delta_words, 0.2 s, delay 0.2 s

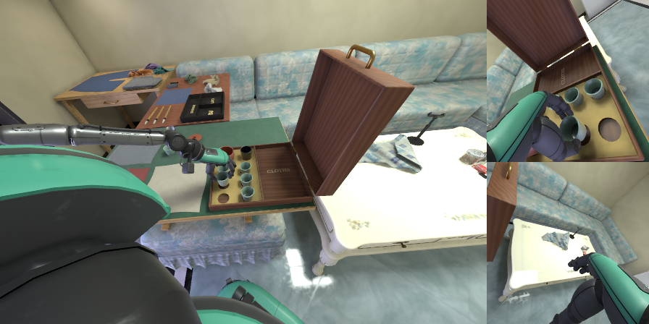R 413 124 96, 0 100 0, 57 0 82, 96, tips 15 -12 123, 21 106 124, 4 106 125, -13 107 122, -28 104 102. L -111 463 382, 0 100 -1, -93 0 -36, 40, tips 15 -18 124, 24 -72 125, 6 -74 125, -10 -43 56, -22 -42 51. Base. Head 35 40. Camera 1297, -5 72 70, 100 7 0

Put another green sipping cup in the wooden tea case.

R right 0 tipaway 0 L left 1 down 19 away 1 tipaway 0 close 15t501488498i500505499m500507498r500501500l500500500 B500500500 E500499
